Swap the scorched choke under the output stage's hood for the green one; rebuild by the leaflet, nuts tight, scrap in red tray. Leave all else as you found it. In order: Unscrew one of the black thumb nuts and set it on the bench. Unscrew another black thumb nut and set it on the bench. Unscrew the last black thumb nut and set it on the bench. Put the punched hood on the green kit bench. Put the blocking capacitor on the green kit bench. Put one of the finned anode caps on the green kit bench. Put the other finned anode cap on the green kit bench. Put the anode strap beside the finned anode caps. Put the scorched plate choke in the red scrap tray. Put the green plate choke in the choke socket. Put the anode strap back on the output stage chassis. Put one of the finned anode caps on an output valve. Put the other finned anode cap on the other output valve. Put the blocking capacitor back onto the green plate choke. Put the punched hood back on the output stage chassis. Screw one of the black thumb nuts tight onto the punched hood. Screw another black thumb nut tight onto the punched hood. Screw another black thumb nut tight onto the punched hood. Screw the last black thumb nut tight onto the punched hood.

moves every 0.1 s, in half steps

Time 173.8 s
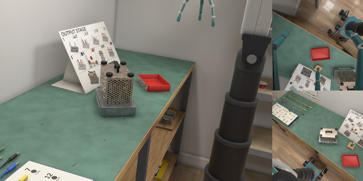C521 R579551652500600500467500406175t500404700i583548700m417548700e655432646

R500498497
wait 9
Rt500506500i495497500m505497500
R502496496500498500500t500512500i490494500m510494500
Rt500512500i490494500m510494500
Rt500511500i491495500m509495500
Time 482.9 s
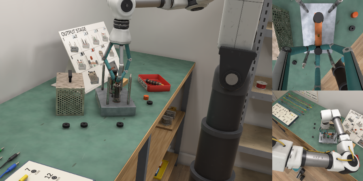C521 R488602554500600500595500470017t500488698i512509699m485509699e563520600

hold
hold
R502496496
R503498495
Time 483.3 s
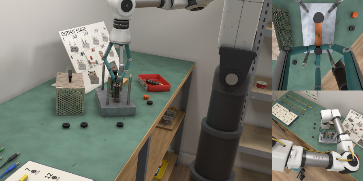C521 R488602554500600500595500470017t500488698i512508699m485510699e563520600

R504498492
Rt500504499i492497498m510495497
Rt500501500i499500500m500500501
R502496496500498500500t500499500i500501500m499500500
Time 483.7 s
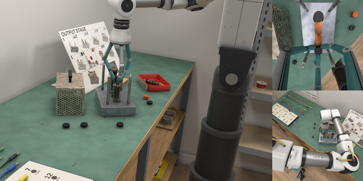C521 R488602553500600500595500470018t500487699i513508699m485510700e563520600

R502496496500496500500t500499500i501501500m498501500
Rt500498499i501501499
R502498496500496500500t500497500i502501500m498502500
R502484496t500491500i506503500m495503500
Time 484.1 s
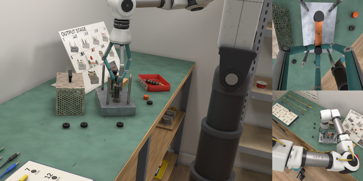C521 R488602553500600500596500472023t500484698i515509699m483511700e563520600

R500460497t500492501m496501500
R507432505
R517410517
R540416540502492499500t500499500
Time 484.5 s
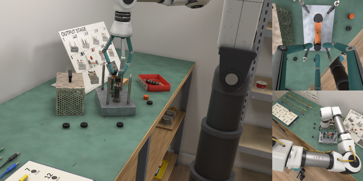C521 R489593554500600500596500473035t500476699i520512699m479512700e564516601

R562444568502482499500
R583476587500472500500
R592492601500468500500
R594496604500466500500
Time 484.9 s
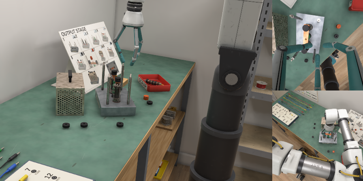C521 R501586567500600500599500486036t500476699i521512699m479512700e580506606

R593498602500466500500
R588514596500466500500
R582542588500468500500
R564576569502470499500
